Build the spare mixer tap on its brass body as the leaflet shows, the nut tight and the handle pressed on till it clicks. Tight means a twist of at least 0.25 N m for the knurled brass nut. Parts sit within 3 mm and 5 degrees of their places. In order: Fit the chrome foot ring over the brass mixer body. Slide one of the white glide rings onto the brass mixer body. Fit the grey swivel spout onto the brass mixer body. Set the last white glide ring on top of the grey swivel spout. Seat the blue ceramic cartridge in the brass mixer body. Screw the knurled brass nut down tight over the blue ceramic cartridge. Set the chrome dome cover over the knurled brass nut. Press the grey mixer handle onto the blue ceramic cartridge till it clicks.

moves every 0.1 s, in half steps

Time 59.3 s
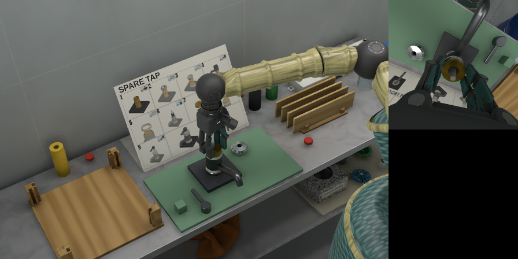C543 R497818570500600500422500438047e616757591

R501500499500578500500
R499500499500602500500
R499500499500608500500
R499500499500606500500e500476492
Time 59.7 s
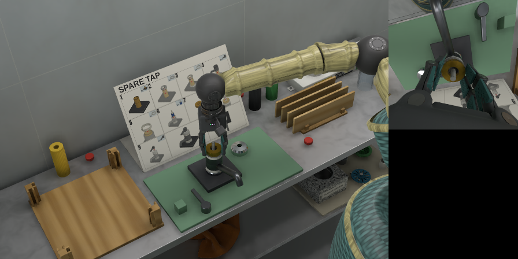C543 R497818570500600500400500508047e616752589

R499500499500604500500
R499500499500606500500
R499500499501606501500
R499500499501608501500
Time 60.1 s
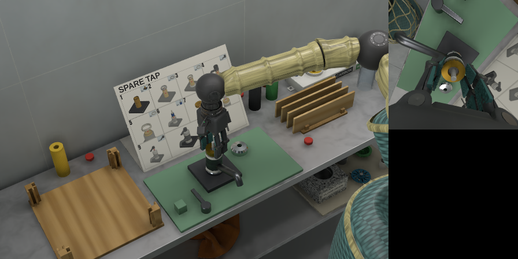C543 R497818570500600500435500576047e616746587

R499500499501606501500
R499500499501604501500
R499500499501606501500
R497500500501606501500
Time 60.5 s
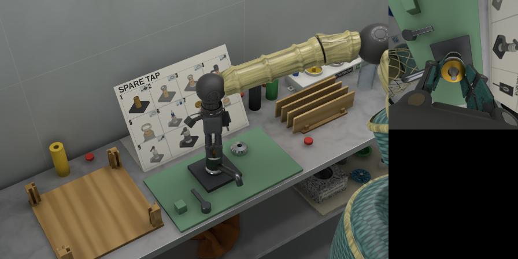C543 R497818570500600500509500600047e615738583

R497500500501604501500
R497500500503606500500
R497500500503610500500
R497500500503610500500
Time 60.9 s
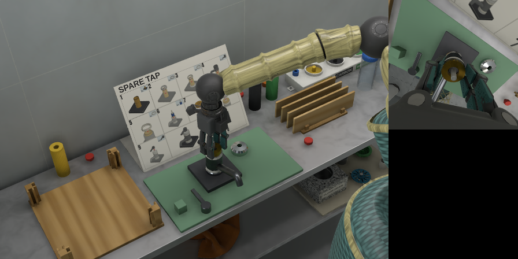C543 R497818570500600500578500562047e614730578

R500500500503612500500
R500500500503612500500
R500500500501610499500
R500500500501610499500
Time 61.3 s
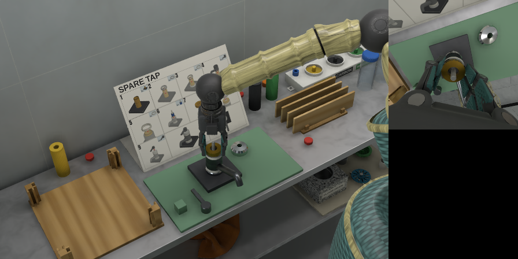C543 R497818570500600500599500485047e611720571

R500500500501612499500
R500500500501602499500
R500500500501560499500
R500500500501522499500
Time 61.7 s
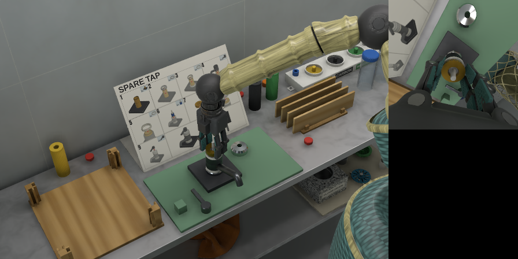C543 R497817570500600500574500432047e607711563

hold
hold
R500500500501500499513
hold
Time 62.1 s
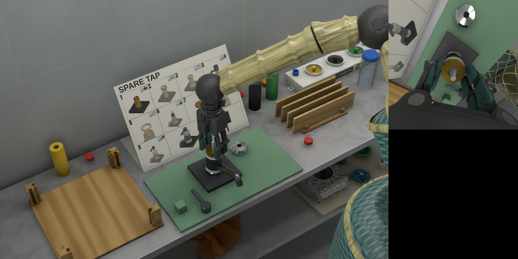C543 R497818570500600500573500432058e607711563

hold
hold
R500500500500488500500
R500500500500448500500
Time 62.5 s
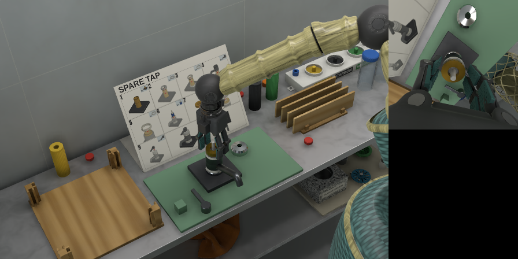C543 R497817570500600501579500438060e607711563

R500500500500410500500
R501500501499392499500
R500500500499390499500
R499500499499390501500
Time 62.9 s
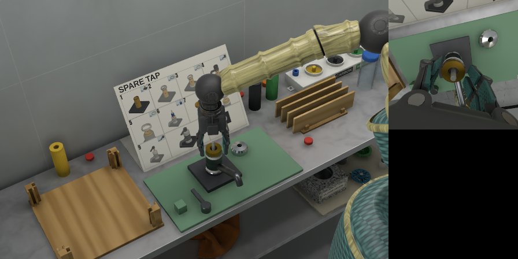C543 R497818570500600500599500513060e611721572

R500500500499388501500
R500500500499390499500
R500500500500390497500
R499500499500392500500
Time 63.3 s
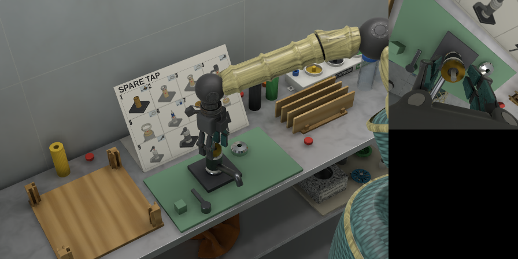C543 R497818570500600500557500582060e613731579

R500500500500394500500
R501500501500394500500
R500500500499394499500
R499500499499394499500
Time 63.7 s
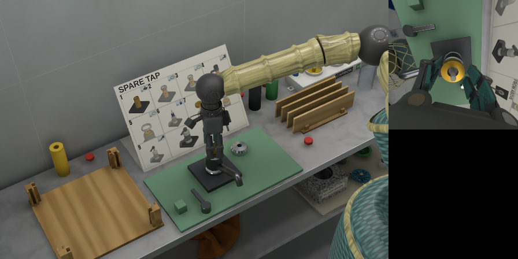C543 R497817570500600500481500598060e615740584

R499500499500394500500
R499500499500394500500
R501500499500396500500
R500500500500396500500
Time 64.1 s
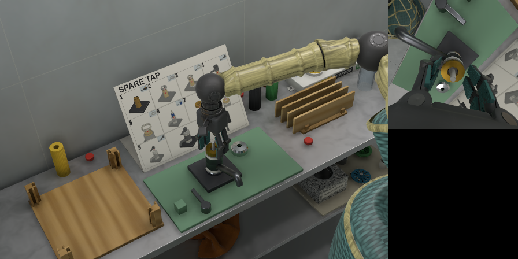C543 R497818570500600500417500555060e616747587

R500500500500394497500
R500500500500394497500
R499500499500394500500
R500500500500394500500
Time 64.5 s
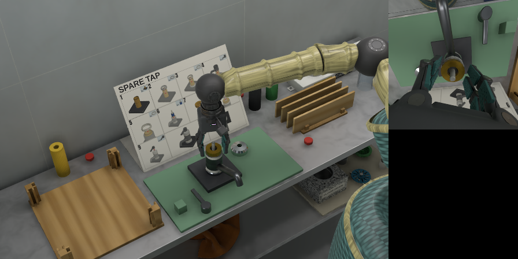C543 R497818570500600500402500479060e616754590

R500500500500394500500
R499500499500414500500
R500500500500456500500
hold
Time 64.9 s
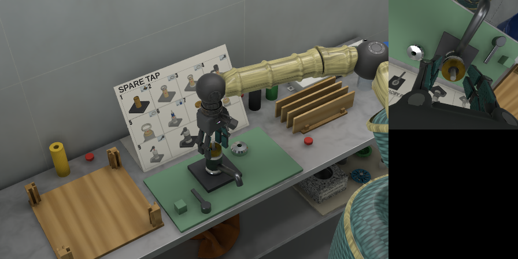C543 R497818570499600500424500435060e616758591

hold
R500500497501500499478
hold
hold
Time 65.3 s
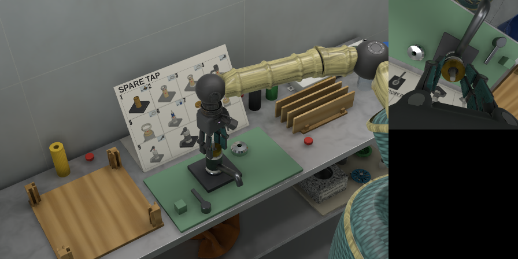C543 R497818570500600501424501435047e616757591

hold
hold
hold
R500500500500520500500
R500500500499562501500e501494499
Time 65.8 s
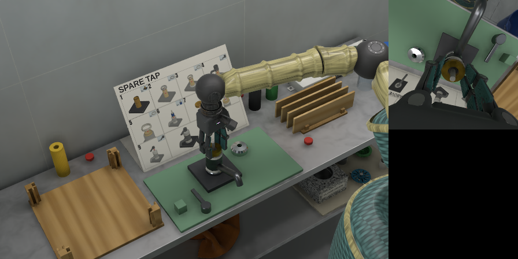C543 R497818570500600501417501445047e616757591

R500500500499594501500
R500500500499604501500
R500500500500606503500
R500500500501608501500
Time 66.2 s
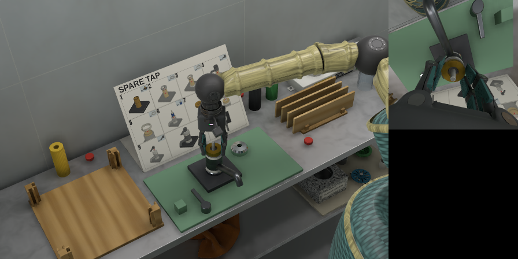C543 R497818570501600500402501519047e615752589

R500500500501608501500
R499500499500606503500
R499500499501606501500
R499500499501606501500
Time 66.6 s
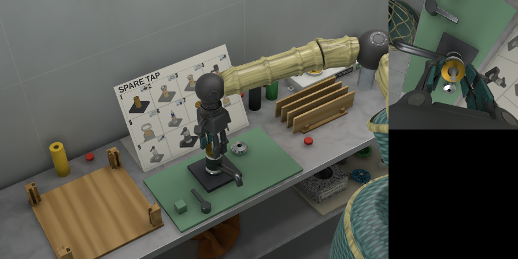C543 R497818570501600499445501583047e615745586

R499500499503606503500e502470489
R499500499503606503500
R500500500503606500500
R499500499503606500500
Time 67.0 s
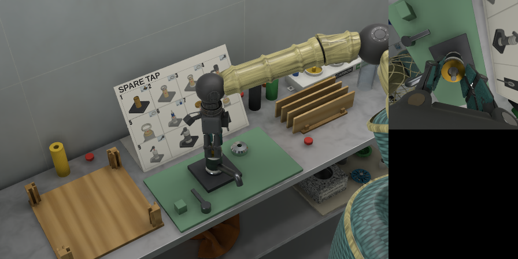C543 R497818570500600499521501598047e615739584

R499500499503606500500
R499500499503608500500
R499500499503608500500
R500500500503610500500
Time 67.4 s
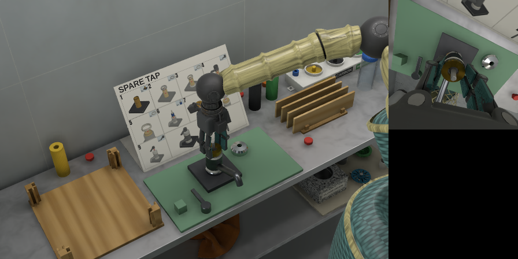C543 R497818570500600499586501552047e614730579

R500500500503610500500
R500500500503610497500
R500500500501610499500
R500500500501612499500
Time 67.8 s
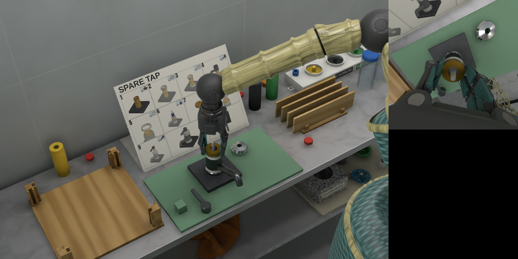C543 R497818570499600499596501472047e611720571

R500500500503612497500
R500500500503578497500
R500500500501532499500
hold
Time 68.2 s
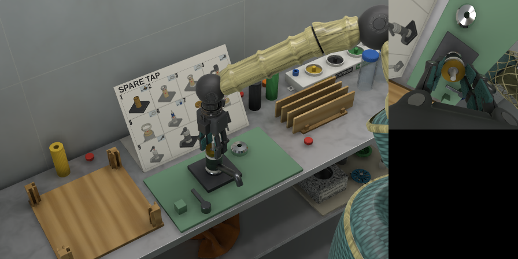C543 R497818570500600500574501432047e608712564

hold
R500500500499500499513
hold
hold
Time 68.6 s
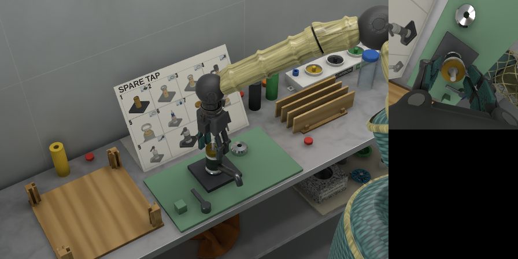C543 R497818570500600500573500432060e608713564

hold
R501500499500486500500
R500500500500444500500
R500500500500406500500
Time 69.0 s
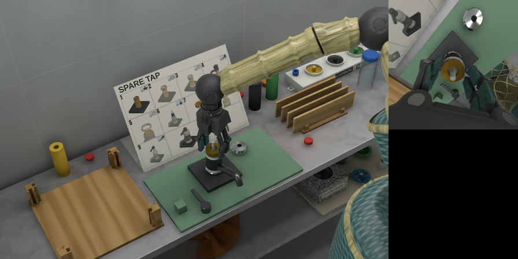C543 R497818570500600500589500455060e609715567

R499500501500392500500
R499500499500388500500
R499498499500388500500
R500500500499388499500
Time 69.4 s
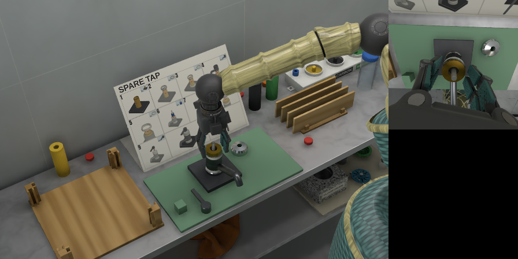C543 R497817570500600500593500536060e612725575

R500500500499390499500
R500500500500390500500
R499500499500390500500
R500500500500394500500
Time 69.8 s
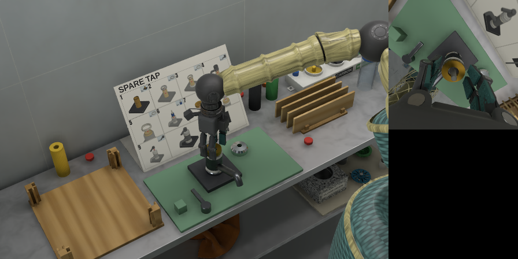C543 R497818570500600500538500593060e614735582

R500500500499394499500
R500500500499394499500
R499500499500394500500
R499500499500394500500
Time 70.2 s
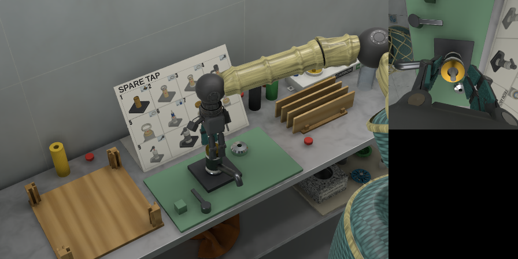C543 R497818570500600500460500592060e615743586

R500500500500394500500
R500500500499394499500
R500500500500394497500
R500500500500394500500
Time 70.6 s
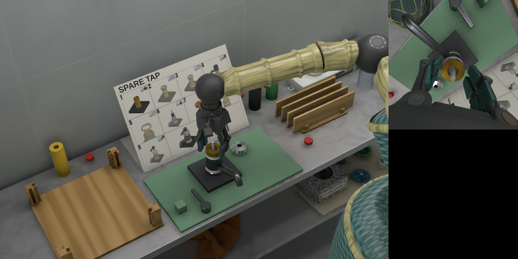C543 R497818570500600500406500535060e615750588

R500500500500394500500
R500500500500396500500
R499500499500394500500
R501500499501394499500
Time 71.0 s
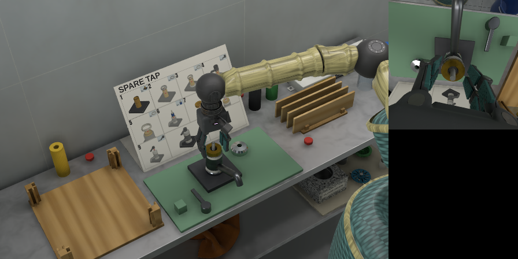C543 R497818570500600500409500458060e616756590

R500500500501418499500
R500500500499460499500
hold
R499500499500500500500
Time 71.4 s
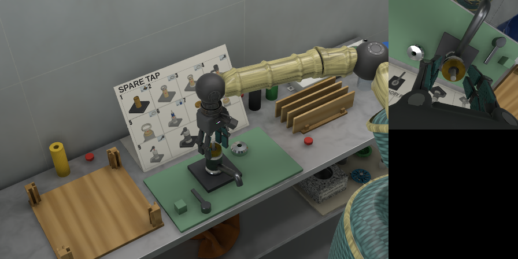C543 R497818570500600500424500435060e616759591

R499500499501500501478
hold
hold
hold
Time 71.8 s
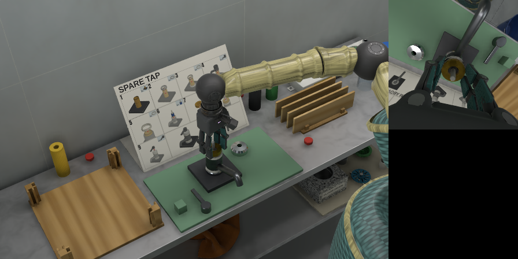C543 R497818570500600500424500435048e616758591

hold
hold
R501500499500524500500
R501500499500566500500e500490497
R501500499500596500500
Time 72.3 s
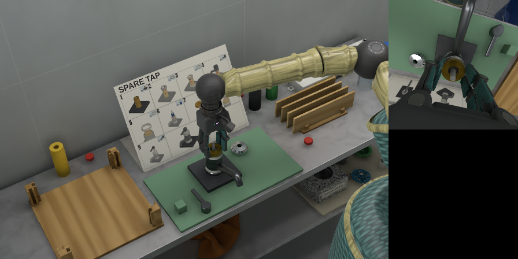C543 R497818570500600500408500462048e616757591

R501500499500606500500
R500500497500608500500
R500500497500608500500
R500500497501606501500
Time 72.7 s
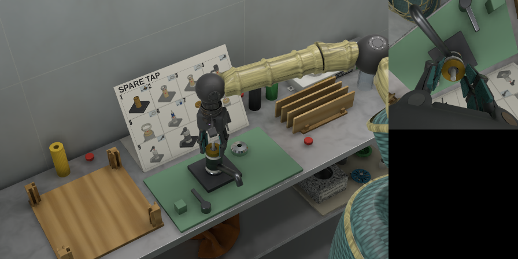C543 R497818570500600500408500540048e616751589

R499500499501608501500
R499500499501606501500
R499500499501604501500
R499500499501606501500
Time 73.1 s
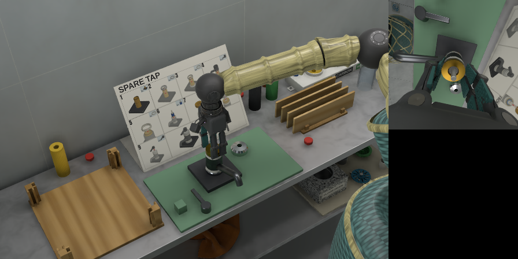C543 R497818570501600499464501593048e615744586

R499500499501606501500e497468486
R497500500501606501500
R497500500503606500500
R497500500503608500500
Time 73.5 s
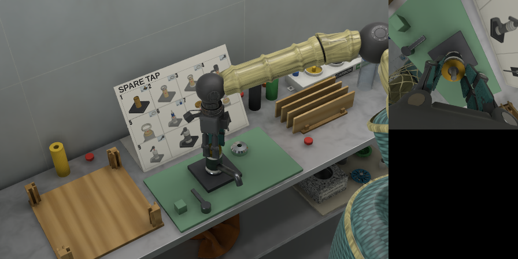C543 R497818570500600499532501595048e615737583

R497500500504606501500
R497500500503606500500
R497500500503608500500
R497500500504610498500
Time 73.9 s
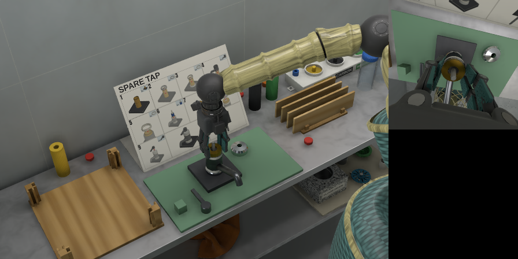C543 R497818569499600499594501533048e613728577

R499500501504610498500
R499500501501610499500
R499500501501612499500
R499500501501612499500
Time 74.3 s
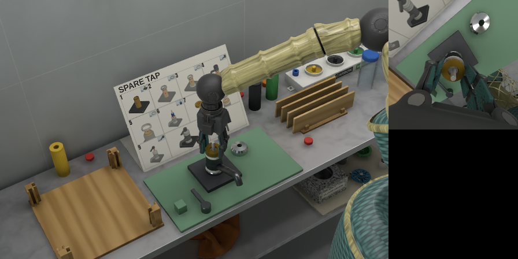C543 R497818569499600500588501453048e610718569

R501500501501578499500
R501500501501536499500
hold
hold
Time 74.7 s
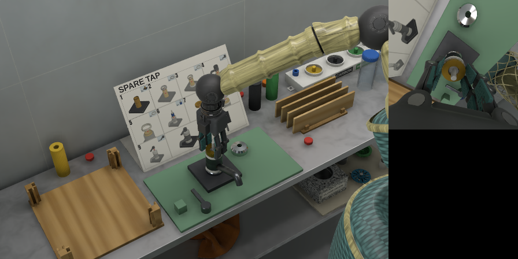C543 R497818570499600500575501434048e608713565

R503500500500528497500
R503500500500546497500
R501500499500534500500
hold
